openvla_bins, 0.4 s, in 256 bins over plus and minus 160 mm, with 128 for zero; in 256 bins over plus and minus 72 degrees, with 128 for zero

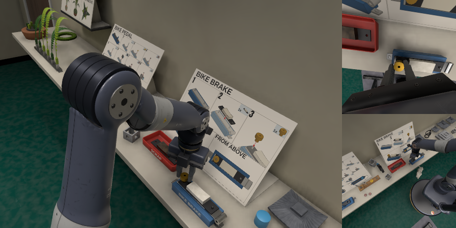R 43 190 835, -7 81 58, 89 31 -32, 27. Base. Camera 702, 6 -82 -57

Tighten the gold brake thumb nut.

128 128 128 128 128 128 86 128 128 128
